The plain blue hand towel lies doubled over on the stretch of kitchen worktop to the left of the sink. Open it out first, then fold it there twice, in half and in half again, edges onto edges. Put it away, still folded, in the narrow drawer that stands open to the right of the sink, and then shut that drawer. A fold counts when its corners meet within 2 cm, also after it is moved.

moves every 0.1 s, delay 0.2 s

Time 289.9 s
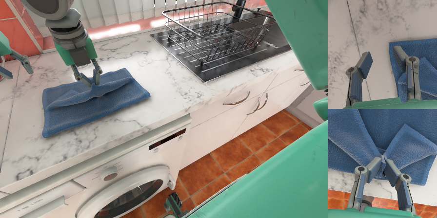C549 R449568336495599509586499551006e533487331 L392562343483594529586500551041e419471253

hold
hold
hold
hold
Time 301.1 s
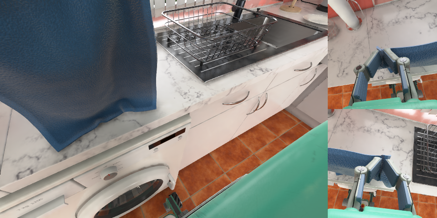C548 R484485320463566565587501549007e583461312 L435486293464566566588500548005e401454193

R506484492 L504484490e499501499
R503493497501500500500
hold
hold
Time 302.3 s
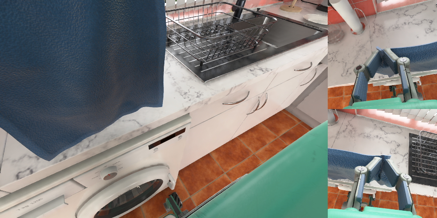C548 R487476315462562569587500549007e584460310 L439476288463562569588499548005e400455191

hold
hold
hold
hold
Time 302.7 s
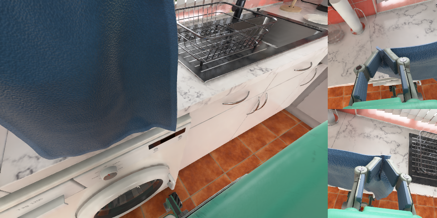C548 R487476315462562569587500549007e584460310 L439476288463562569588499548005e400455191

hold
hold
hold
hold
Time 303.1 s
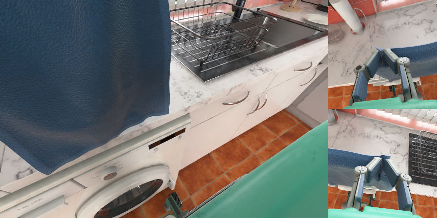C548 R487476315462562569587500549007e584460310 L439476288463562569588499548005e400455191

hold
hold
hold
hold
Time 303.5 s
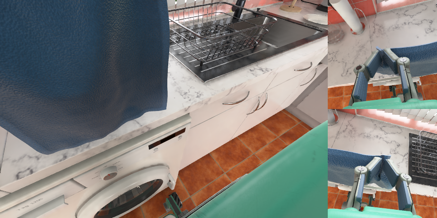C548 R487476315462562569587500549007e584460310 L439476288463562569588499548005e400455191

hold
hold
hold
hold
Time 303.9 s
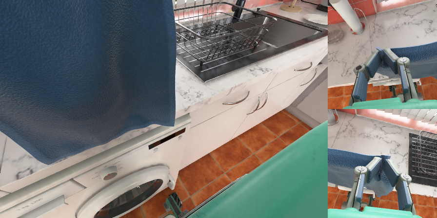C548 R487476315462562569587500549007e584460310 L439476288463562569588499548005e400455191

hold
hold
hold
hold
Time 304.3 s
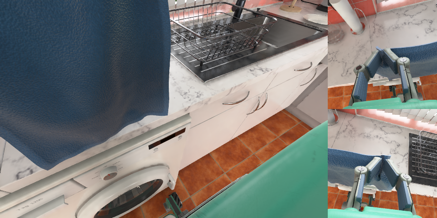C548 R487476315462562569587500549007e584460310 L439476288463562569588499548005e400455191

hold
hold
hold
hold
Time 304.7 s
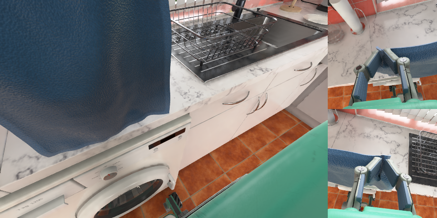C548 R487476315462562569587500549007e584460310 L439476288463562569588499548005e400455191

hold
hold
hold
hold
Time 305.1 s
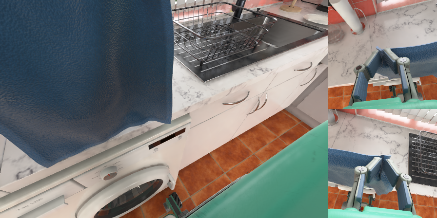C548 R487476315462562569587500549007e584460310 L439476288463562569588499548005e400455191

hold
R497506508 L495506506e490504514
R492516517 L490516516e480511529
R486527528 L484527527e471519542
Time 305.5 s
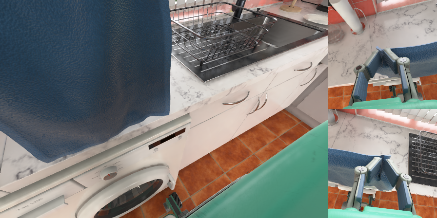C548 R487477316461561569587500549007e583460311 L438477289462562569588499548005e398455193

R482534535499501499500 L480534534499500500500e472521542
R482537536498501499500 L479538534498500500500e479519535
R483539534498500498500 L480539532498500499500e486516528
R484539532497500498500 L481539531497499499500e488515526
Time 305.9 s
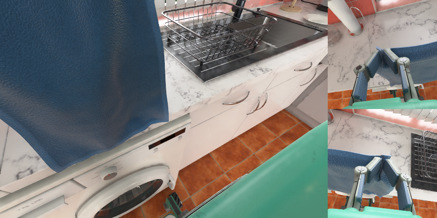C549 R480490328463563568588500548007e580465318 L431491301463563568588500548005e389463208

R484540533497500498500 L482539532497499499500e490515527
R483541534497500498500 L481540533497500499500e494513524
R483541534497500498500 L481541533497500498500
R484539533497500498500 L481539532497500498500
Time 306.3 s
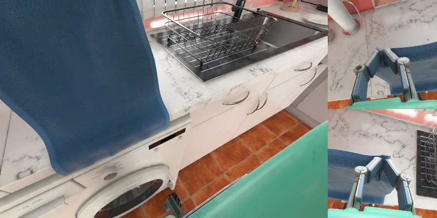C548 R473505340464567565588500548007e575470325 L425505313464566565587500548005e385467216

R484539533497500499500 L481540532497500499500
R483540534498500499500e482523521 L480540532497500499500e493521529
R483540534498500498500e480525520 L480540532497500499500e493523529
R482541534497500498500e479526518 L480540533497500498500e495525529
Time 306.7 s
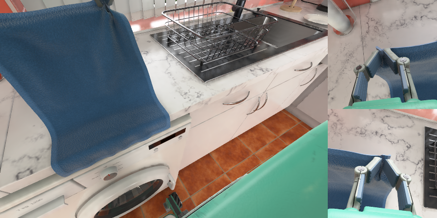C549 R465524355465571562587500548007e567479335 L416524329466571562588500548005e383475229

R483540534497500498500e479526516 L480540532497500499500e497525529
R484540534497500498500e479526515 L480540532498500499500e498526529
R483539534497500498500e478527514 L480540532498499499500e499527529
R483540534498500499500e477528513 L481540532497499499500e501529529
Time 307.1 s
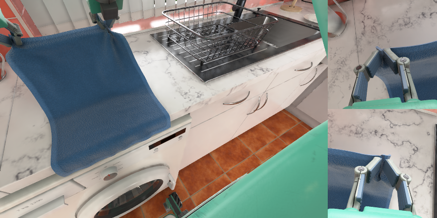C549 R458539367467574559587500549007e561487339 L409539341468574559588500548005e382482237

R483540534498500499500e476529511 L480539533497500499500e503531529
R484540534497500498500e475531510 L480539533497500499500e504532529
R483539534497500498500e473533508 L480539532497500498500e506534529
R483539535498501498500e471534506 L480539532497500499500e508536529
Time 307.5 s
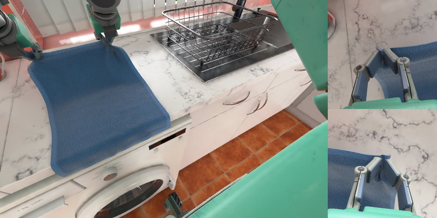C549 R450556381469577555587500549007e552497344 L402556354470577556588500548005e382493248

R483539535498501498500 L480539533498500499500e511539529
R482536537498500499500 L479536535499500499500e515541531
R482532538 L478532536499499500500e520542529
R485523532 L481523530
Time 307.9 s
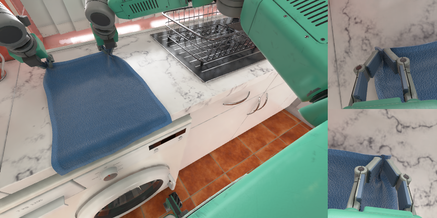C549 R442575397472581551587500548007e538514346 L393575370472581552588499548005e387510262

R490514523501500500540 L486514521500500501540
R496505512501500500540 L492504509501500501540
R500499504501500500540 L496499501501500501540
R502499500501501500540 L498499498500500501540
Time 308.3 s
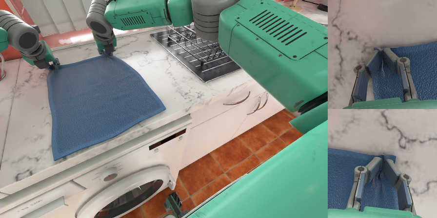C549 R436582407471581551587500549007e529523344 L388582380472581551588500548005e393520269

R501499499500500500539 L499500499500500500540
R501499499500500500500 L500500499500499500522
hold
L501499499500500500500
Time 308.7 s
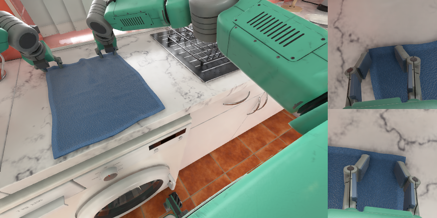C549 R436582407472581551587500549047e529523345 L387582380472581551588500548045e393520269

hold
hold
hold
hold
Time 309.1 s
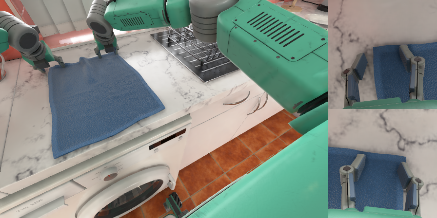C549 R437582407472581551587500548060e529523345 L387582380472581551588500548060e393520269

hold
R501498499
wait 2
R502487498499498498500 L502487497498502500500
R503475496497495495497 L503475495494505500497
R507462490496492492500 L504462489491508501500
R511460484495488490494 L507460483489512501494e501487496
R515464481495481489500 L508464477489519502500e492488492
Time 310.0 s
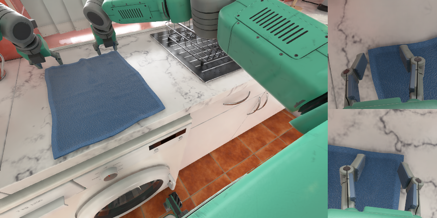C549 R438574406474584547584496554060e529518343 L388574378475585547590503543057e394516268

R517474479495474489497e515494505 L509474473488526502497e487492489
R519481476496470489500 L510481470488530503500e485493487
R522483474496470488496 L510483468488531503497e486494488
R523483472496470488500 L511483466488530503500e488495489
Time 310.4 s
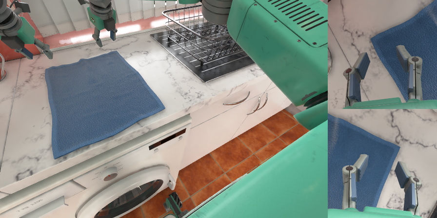C549 R443563399474590535565489575051e534513345 L391564370484590540598510515051e390511264

R523482472495470488497 L510482466488530502497
R523483473495470488500 L511483466488530502500
R522483473495469488497 L511483466487530503496
R523483473496469488500e505496500 L510483466487530503500
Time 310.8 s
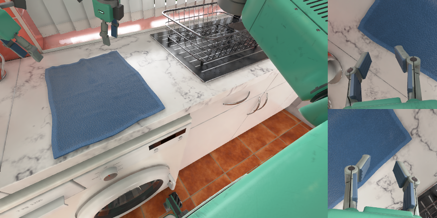C549 R452557389478596519526487596044e543509347 L395557357496596529595513471045e383507258

R523483472496470488497 L510482466488531503497
R523482473496470488500 L510483466488530503500e499497497
R522483473495471489500 L510483467488529503500
R518486478496476491500 L508487473490523502500
